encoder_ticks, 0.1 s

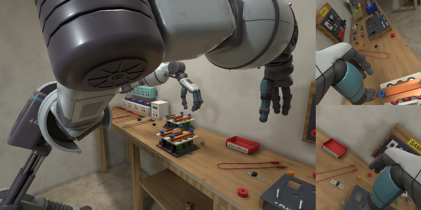R joints 58 118 -21 103 115 -54 2, 583 -636 311, 0 0 -100, 100 0 0, 119, tips 21 -14 152, 30 130 154, 6 130 155. L joints 129 18 -77 92 101 -69 -6, 683 -192 246, -1 2 -100, -14 99 2, 36, tips 21 -30 153, 34 -86 155, 9 -86 154. Torso joints 347. Base. Camera -54 -834 464, 60 77 -20, 78 -62 -3
2713,3394,1808,3218,3357,1433,2072,119,21,-14,152,30,130,154,6,130,155,3512,2251,1172,3096,3192,1264,1975,36,21,-30,153,34,-86,155,9,-86,154,347,0,0,2048

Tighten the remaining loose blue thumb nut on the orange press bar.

2714,3394,1808,3219,3357,1433,2072,119,21,-14,152,30,130,154,6,130,155,3590,2271,1144,3178,3093,1274,2283,36,21,-30,153,33,-86,155,9,-86,154,347,0,0,2048
